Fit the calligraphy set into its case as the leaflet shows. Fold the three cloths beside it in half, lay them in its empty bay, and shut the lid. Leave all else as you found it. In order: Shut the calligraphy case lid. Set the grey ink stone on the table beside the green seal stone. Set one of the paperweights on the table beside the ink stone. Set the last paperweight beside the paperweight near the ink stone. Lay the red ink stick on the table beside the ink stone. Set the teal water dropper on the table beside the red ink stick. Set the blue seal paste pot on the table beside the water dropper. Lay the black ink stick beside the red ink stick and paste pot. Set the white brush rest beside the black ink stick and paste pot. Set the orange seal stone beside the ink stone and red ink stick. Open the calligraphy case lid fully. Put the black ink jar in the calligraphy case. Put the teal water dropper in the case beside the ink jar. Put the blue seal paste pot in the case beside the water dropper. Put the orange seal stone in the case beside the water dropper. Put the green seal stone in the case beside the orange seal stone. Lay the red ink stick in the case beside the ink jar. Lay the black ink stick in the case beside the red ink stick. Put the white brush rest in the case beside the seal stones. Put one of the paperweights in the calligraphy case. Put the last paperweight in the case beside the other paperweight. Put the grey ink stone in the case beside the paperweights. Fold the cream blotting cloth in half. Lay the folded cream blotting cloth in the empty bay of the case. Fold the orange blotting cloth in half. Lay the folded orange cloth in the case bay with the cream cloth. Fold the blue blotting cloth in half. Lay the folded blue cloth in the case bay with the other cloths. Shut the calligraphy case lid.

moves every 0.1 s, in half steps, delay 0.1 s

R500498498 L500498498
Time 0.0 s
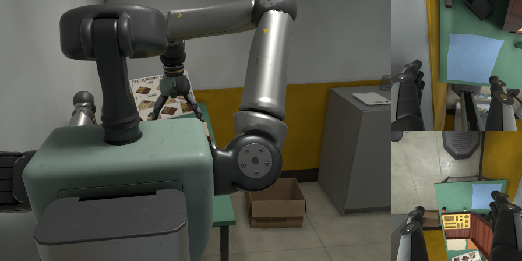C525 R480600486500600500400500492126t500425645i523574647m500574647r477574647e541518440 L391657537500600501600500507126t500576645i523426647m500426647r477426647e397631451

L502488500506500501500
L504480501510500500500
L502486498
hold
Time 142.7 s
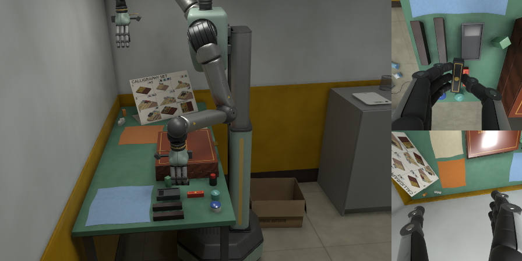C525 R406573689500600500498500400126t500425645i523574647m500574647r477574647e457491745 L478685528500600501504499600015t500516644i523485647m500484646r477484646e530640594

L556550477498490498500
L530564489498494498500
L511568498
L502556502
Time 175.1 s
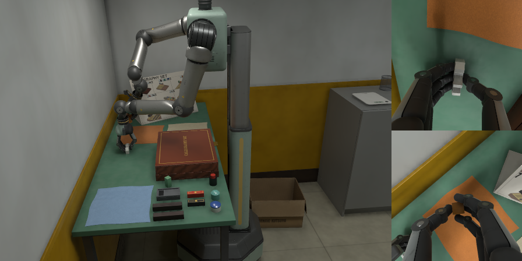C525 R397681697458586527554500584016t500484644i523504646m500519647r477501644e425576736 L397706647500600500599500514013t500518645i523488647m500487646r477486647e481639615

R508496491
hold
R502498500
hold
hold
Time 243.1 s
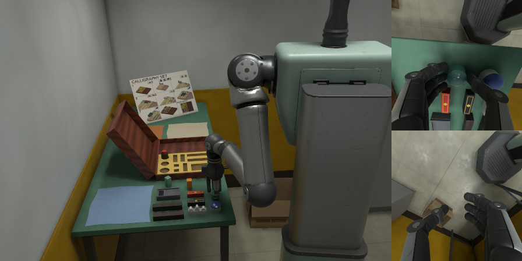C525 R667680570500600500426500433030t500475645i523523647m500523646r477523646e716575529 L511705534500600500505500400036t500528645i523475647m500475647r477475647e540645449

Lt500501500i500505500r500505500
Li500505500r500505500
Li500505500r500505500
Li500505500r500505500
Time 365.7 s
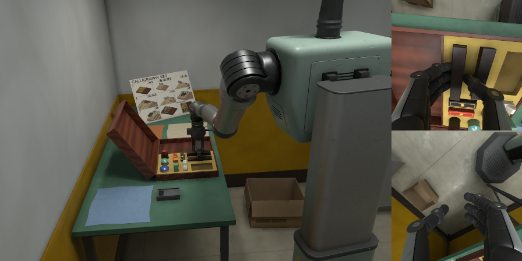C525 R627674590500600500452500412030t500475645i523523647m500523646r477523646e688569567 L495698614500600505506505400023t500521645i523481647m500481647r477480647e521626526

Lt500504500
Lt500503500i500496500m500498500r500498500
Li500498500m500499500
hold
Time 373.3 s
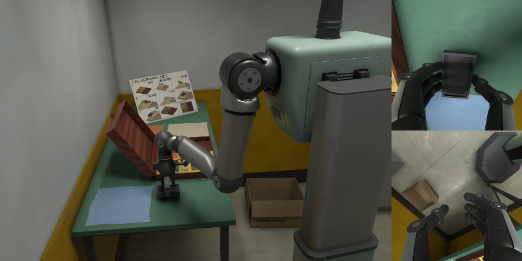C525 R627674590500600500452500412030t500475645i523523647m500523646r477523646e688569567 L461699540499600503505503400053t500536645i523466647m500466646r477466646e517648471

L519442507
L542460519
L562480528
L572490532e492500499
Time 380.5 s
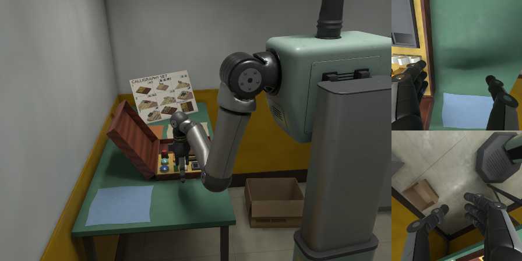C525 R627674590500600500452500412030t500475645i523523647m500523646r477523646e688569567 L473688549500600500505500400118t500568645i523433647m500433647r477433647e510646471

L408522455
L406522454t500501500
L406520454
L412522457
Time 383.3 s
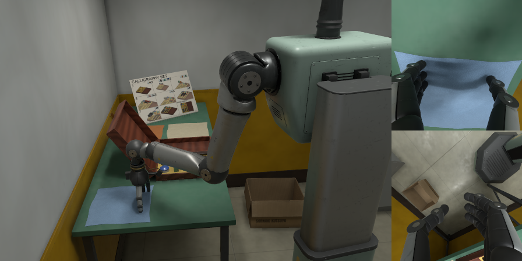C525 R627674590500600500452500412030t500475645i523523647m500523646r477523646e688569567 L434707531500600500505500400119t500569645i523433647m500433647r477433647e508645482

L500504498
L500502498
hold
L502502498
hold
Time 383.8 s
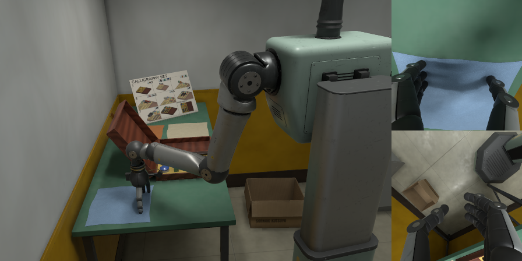C525 R627674590500600500452500412030t500475645i523523647m500523646r477523646e688569567 L434708531500600500504500400119t500569645i523433647m500433647r477433647e508645482

L504500499i500500499
L511500498
L512500498
L516500499
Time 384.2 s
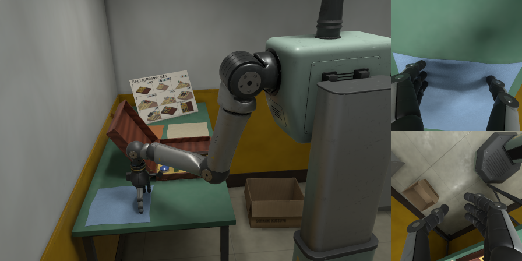C525 R627674590500600500452500412030t500475645i523523647m500523646r477523646e688569567 L435708531500600501505501400119t500569645i523433646m500433647r477433647e510645481

L518500499
L520500499i500500501
L522500500t500499500
L518500499
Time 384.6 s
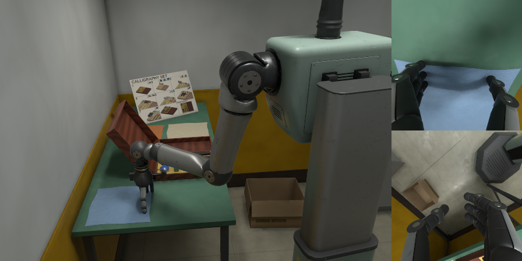C525 R627674590500600500452500412030t500475645i523523647m500523646r477523646e688569567 L439708531499600500505500400119t500569645i523433646m500433647r477433647e512646479

L516500499
L510500500m500501500
hold
hold
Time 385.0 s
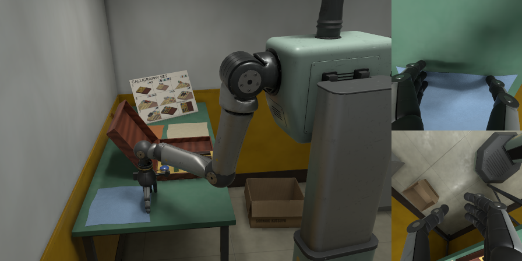C525 R627674590500600500452500412030t500475645i523523647m500523646r477523646e688569567 L441708531499600500505500400118t500568645i523433647m500433647r477433647e513647478

L492496499
L484494497
L474496498
L472498497
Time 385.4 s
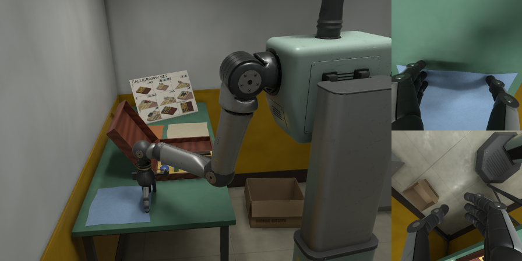C525 R627674590500600500452500412030t500475645i523523647m500523646r477523646e688569567 L440707531500600500505500400118t500568645i523433647m500433646r477433647e512646479

L474500496
L480502497
L490504498
L494506497
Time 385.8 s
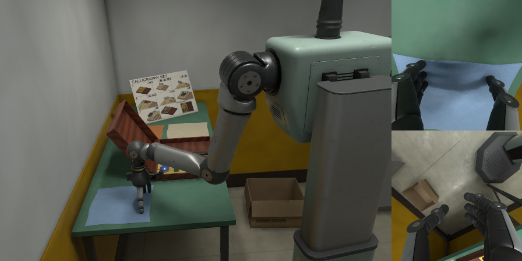C525 R627674590500600500452500412030t500475645i523523647m500523646r477523646e688569567 L434708531500600500504500400118t500568645i523433647m500433647r477433647e509645482

L498508498
L498508498
L498508498498498500500
hold
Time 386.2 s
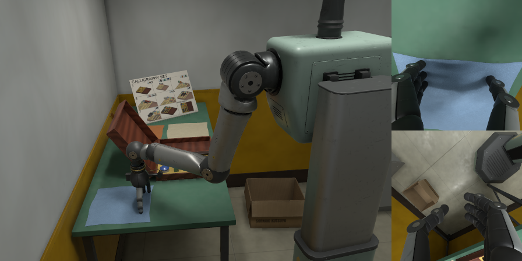C525 R627674590500600500452500412030t500475645i523523647m500523646r477523646e688569567 L434708531500600501504501400118t500568645i523433647m500433646r477433647e509645483

Li500501500
Lr500501500
Lt500501501
L500506498
L502504498
L507504497
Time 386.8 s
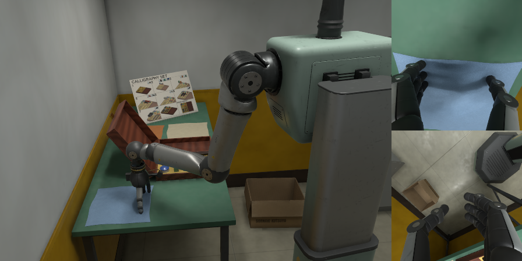C525 R627674590500600500452500412030t500475645i523523647m500523646r477523646e688569567 L434708531500600501504501400118t500569645i523433646m500433647r477433647e509645483

L511504496m500499500
L519504497t500500499
L523504498
L527504498t500499499
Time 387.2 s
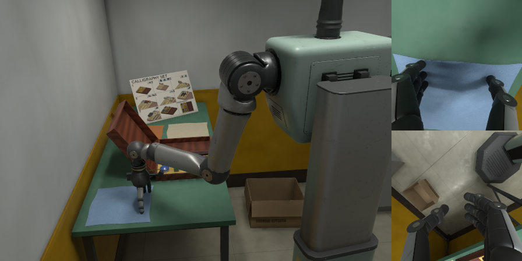C525 R627674590500600500452500412030t500475645i523523647m500523646r477523646e688569567 L435708531500600500505500400119t500570645i523433646m500433647r477433647e510645481

L529504499
L529504499
L527502498
L522502500
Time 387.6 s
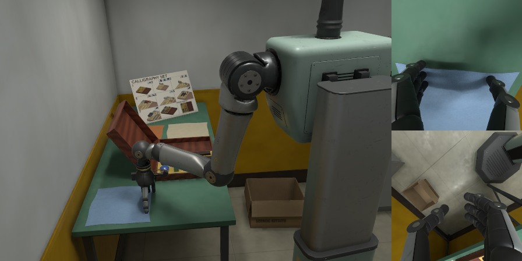C525 R627674590500600500452500412030t500475645i523523647m500523646r477523646e688569567 L440708531499600500505500400119t500569644i523433647m500432646r477433647e513646479

L518504499m500501501r500499500
hold
Lt500499501m500502501
Lt500500501
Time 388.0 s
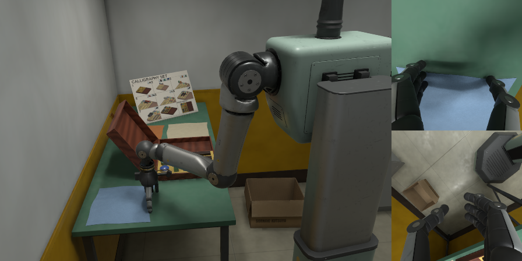C525 R627674590500600500452500412030t500475645i523523647m500523646r477523646e688569567 L443708531499600501506501400119t500569644i523433647m500432647r477433647e515647478

L504502499r500501500
R498498498t500498500i500502500m500502500r500502500 L504498499m500503500
R493500493t500495500i500506500m500505500r500506500 L506482499500502500500
R486500488t500492500i500509500m500508500r500509500 L508460499502504502500
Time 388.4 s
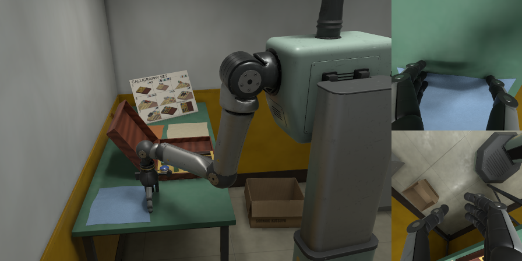C525 R627674590500600500452500412032t500474645i523524647m500524647r477524646e688569567 L444708531500600500505500400118t500569645i523433647m500433647r477433647e515647478

R479500482t500489500i500511500m500510500r500511500 L521444506507512505500m500499500
R475500480t500489500i500510500m500511500r500510500 L538438514511520508500e513504468
R473502477500502500500i500507500r500507500 L550440518512524512500e522506463
R471502477 L554444519512526512500
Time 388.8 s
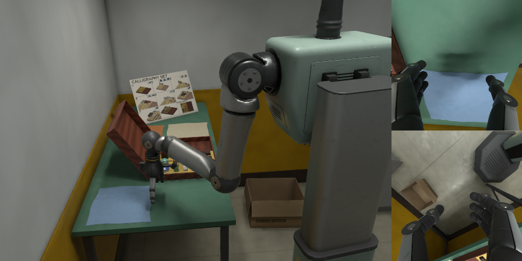C525 R622674586500600500452500412053t500464645i523535647m500535647r477535647e685570568 L449696534495600507494506400118t500569645i523433647m500433647r477433647e517648472

R471502477 L555452521512528512500
R471502477 L551460521514528514500
R471502479 L547468520514526516500
R471502479 L547470520514526516500
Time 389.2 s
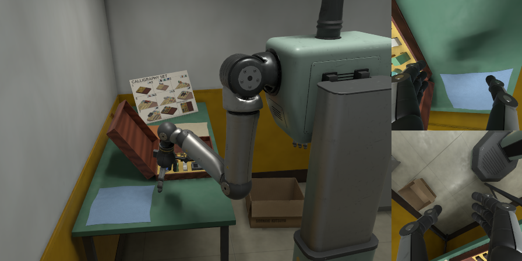C525 R615675582500600500451500413059t500461645i523537647m500538647r477537647e680571570 L461686539486597518473514405118t500569645i523433647m500433647r477433647e525649464

R471502477500502500500 L547470520512526516500
R471502477 L545470520511526518500
R469502477 L545472520511526520500
R469502477 L545472520511526520500
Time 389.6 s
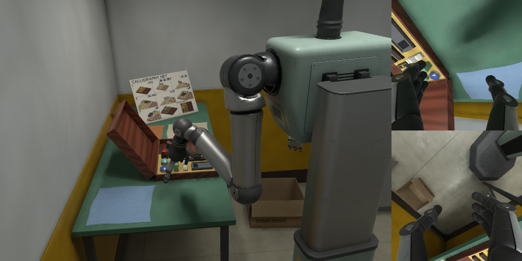C525 R608676577500600500451499413059t500461645i523537647m500538647r477537647e674574573 L472679545477592531450516415118t500569645i523433647m500433647r477433647e532647454

R471500479 L545470520511526520500
R471500479 L543470519509524522500
R473502479502502500500e470498509 L542472519509522522500
R475502480e472500508 L538476516507520517500
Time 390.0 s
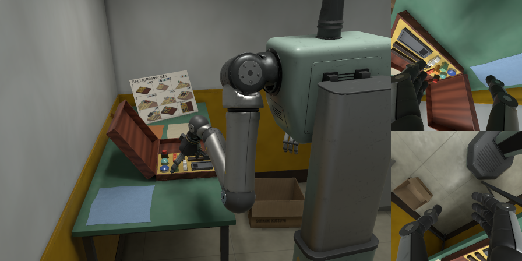C525 R602676573500600500450500413059t500461645i523537647m500538647r477537647e668575574 L481672549468585542433511426118t500569645i523433647m500433647r477433647e515643440

R478500484 L536478516508518515500e355458497
R484500487 L530482513506514513500e349446522
R487500490 L529484511504512511500
R488500488 L533484511502512511500
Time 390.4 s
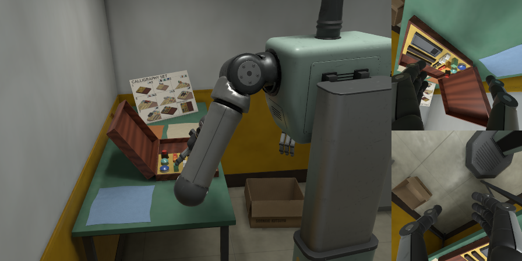C525 R598676570500600500450500413059t500461645i523537647m500538647r477537647e664575575 L487669553465580548426507434118t500569645i523433647m500433647r477433647e490634440

R490500488 L531486509502512511500
R491500491 L523488508503510509500e401410585
R491500492e485496504 L520490501501506506500e434422570
R493500491e485492506 L522490500499506506500e451432567
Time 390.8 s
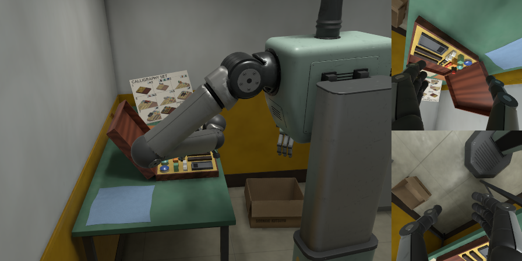C525 R595677568500600500450500413059t500461645i523537647m500538647r477537647e662576576 L491666556462576553421503439118t500569645i523433647m500433647r477433647e459613459

R495500491e485492504 L522490500501508506500e464438561
R495500493e487494504 L521492497501506506500e475448553
R493500493500502500500e487494504 L521492497501506506500e484458546
R491500491e485496504 L524492500501508508500e490464547
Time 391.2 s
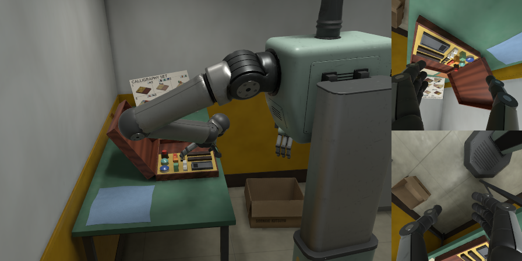C525 R594677567500600500450500414059t500461645i523537647m500538647r477537647e659574577 L493664556460573555418499442118t500569645i523433647m500433647r477433647e449597473

R487498490 L530488503500510512500e497470556
R486500488 L531484507501510516500e505484559
R484502485 L535482510503512519500e513498559
R479502482 L540478513502516523500
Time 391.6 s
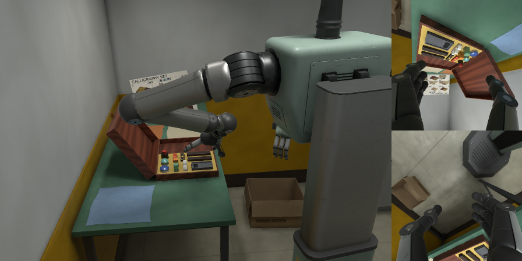C525 R590677565500600500449500414059t500461645i523537647m500538647r477537647e655574577 L498661559457568559415490448118t500569645i523433647m500433647r477433647e448589486

R475500480 L542476515502516525500
R481500483 L535480512503512519500
R488500488 L525486508502508512500
L512494502501504506500
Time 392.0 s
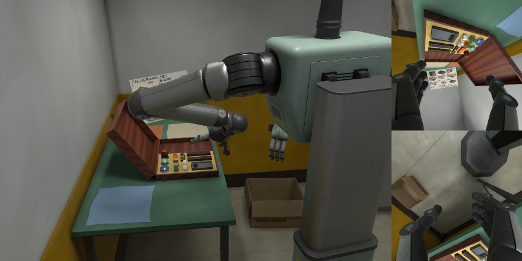C525 R585678561500600500449500414059t500461645i523537647m500538647r477537647e649576578 L506656562453559566412477458118t500569645i523433647m500433647r477433647e453591500

L504498499
hold
hold
L509504506498506502500t500498500i500502500m500502500r500503500
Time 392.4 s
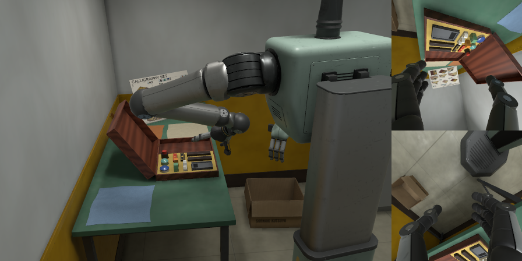C525 R585678561500600500449500414059t500461645i523537647m500538647r477537647e649576578 L507656562453559566412477458118t500569645i523433647m500433647r477433647e453591501

L520508513495514505500t500494500i500506500m500506500r500506500
L531514521493522507500t500491500i500509500m500509500r500509500
L540518527491528507500t500490500i500510500m500510500r500510500
L542518529491532507500t500492499i500511500m500510500r500511500
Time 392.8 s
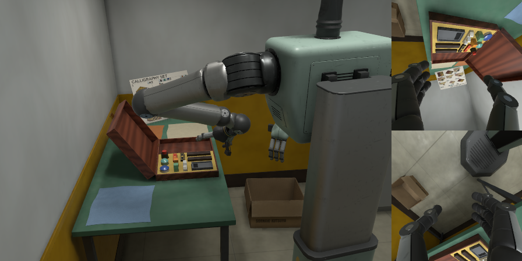C525 R585678561500600500449500414059t500461645i523537647m500538647r477537647e649576578 L512659566459560569409472471104t500562646i523441647m500440647r477441647e455592503

L540518529491532507500t500494499i500511500m500511500r500511500
L536518526489530508500t500494499i500511500m500511500r500511500
L537518522489530508500t500493500i500511500m500511500r500511500
R501498496 L537518520491530509500t500492500i500505500m500510500r500505500
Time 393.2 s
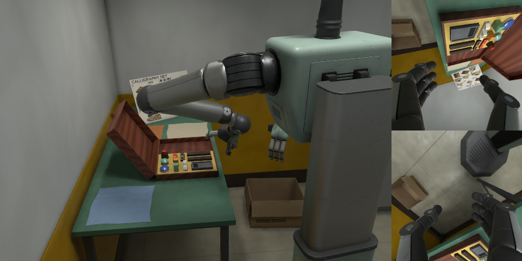C525 R585678561500600500449500414059t500461645i523537647m500538647r477537647e649576578 L521664574474564572407464498081t500554645i523455647m500455647r477456647e458591511

L539518521491530509500t500491500i500505500m500505500r500505500
L537518520488530510500t500490500i500505500m500504500r500504500
L536518518488530510500t500495500i500501500m500501500r500501500
L532518513491530509500i500503500m500504500r500503500
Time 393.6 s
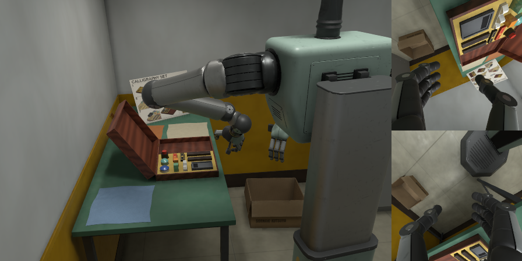C525 R585678561500600500449500414059t500461645i523537647m500538647r477537647e649576578 L529668579485568571412458522066t500544645i523460647m500461647r477460647e462588518

L532516513490530511500i500501500m500501500r500501500e516484529
L532516513490528511500t500496500i500502500m500501500r500502500
L531518509488530510500t500495500i500502500m500502500r500502500
L529514511490530511500t500489498i500506499m500506499r500506499
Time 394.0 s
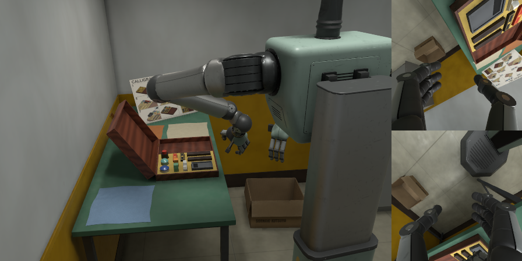C525 R585678561500600500449500414059t500461645i523537647m500538647r477537647e649576578 L536672582495573568423454544062t500542645i523462647m500462647r477462647e466585524

L529514509490530511500t500498500i500501500m500499500r500501500
L527514506488528510500i500499500m500498500r500499500
L523514506488528512500
L521512506490528513500
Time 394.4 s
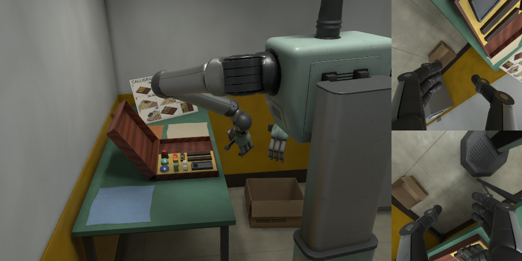C525 R585678561500600500449500414059t500461645i523537647m500538647r477537647e649576578 L542676583502578563437452561058t500539645i523463646m500463647r477463646e469584527

L523512506490528511500i500499500
L522512504488530510500
L518510503488528512500
L514510500488528512500
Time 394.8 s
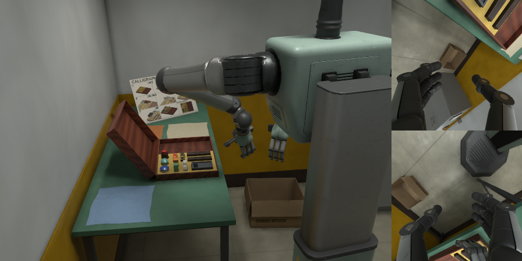C525 R585678561500600500449500414059t500461645i523537647m500538647r477537647e649576578 L546679585508583555457453577060t500540645i523463646m500462647r477463646e472581532

L514510500488528510500e523482522
L514510500488528512500
L514508500488528512500
L510506500488528512500
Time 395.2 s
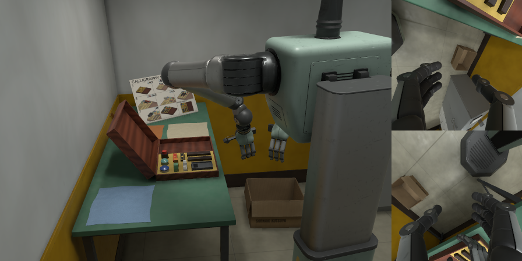C525 R585678561500600500449500414059t500461645i523537647m500538647r477537647e649576578 L549682585511589545478458588060t500540645i523462646m500462647r477463646e477578537

L507502497488528512500
L505502497486528512500
L503502496486528512500
L503500496486528510500
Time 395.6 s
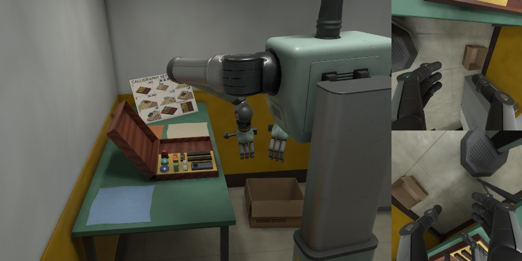C525 R585678561500600500449500414059t500461645i523537647m500538647r477537647e649576578 L551683585511594533502466594060t500540645i523462646m500462647r477463646e482575541

L502496498486526510500
L501492496486526512500
L499492494484526512500
L497490495484526512500
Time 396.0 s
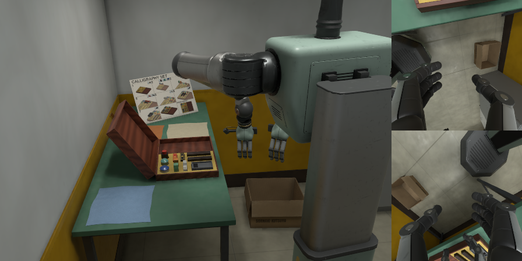C525 R585678561500600500449500414059t500461645i523537647m500538647r477537647e649576578 L551682584508598521524478595060t500540645i523462646m500462647r477463646e487571544

L497486495484526512500
L497482495482526511500
L494480497482524509500
L495484495487520508500
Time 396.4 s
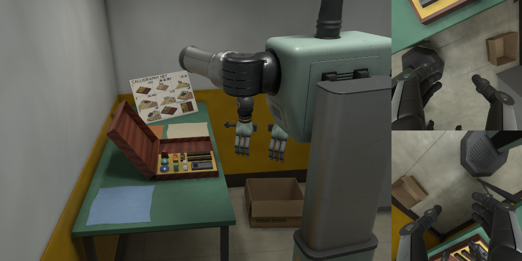C525 R585678561500600500449500414059t500461645i523537647m500538647r477537647e649576578 L550680583503600507543493590060t500540645i523462646m500462647r477463646e494567548

L497488495491514507500
L499494496493506503500
hold
hold
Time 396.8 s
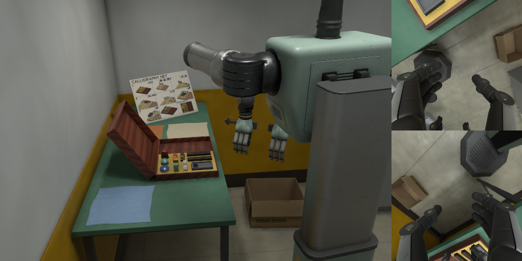C525 R585678561500600500449500414059t500461645i523537647m500538647r477537647e649576578 L549678583500600500551500586060t500540645i523462646m500462647r477463646e498564549

L500498498
hold
B502499501
B509495505
B518489509
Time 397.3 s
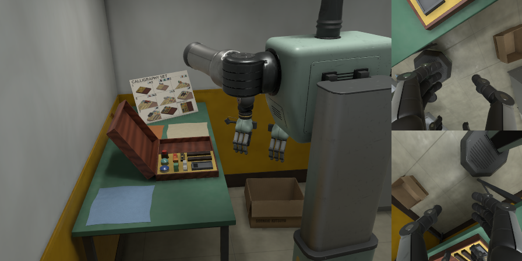C525 R585678561500600500449500414059t500461645i523537647m500538647r477537647e649576578 L549677583500600500551500586060t500540645i523462646m500462647r477463646e498564550

B527484513
B535480517
B541477520
B546474523
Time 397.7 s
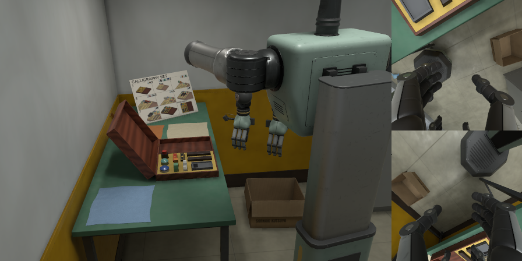C525 R585678575500600500453500412059t500461645i523537647m500538647r477537647e648576592 L548678595500600500547500589060t500540645i523462646m500462647r477463646e499565558

B548473523
B549472524
B546474523
B543476521
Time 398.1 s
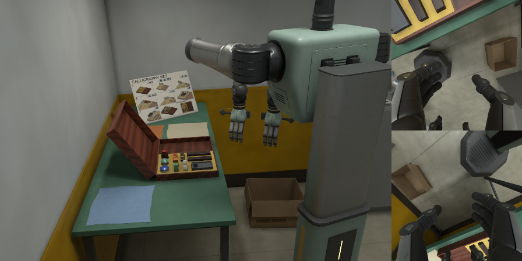C525 R584678601500600500461500408059t500461645i523537647m500538647r477537647e645576625 L546678618500600500539500592060t500540645i523462646m500462647r477463646e499564578

B537479518
B531482516
B523486512
B514492507
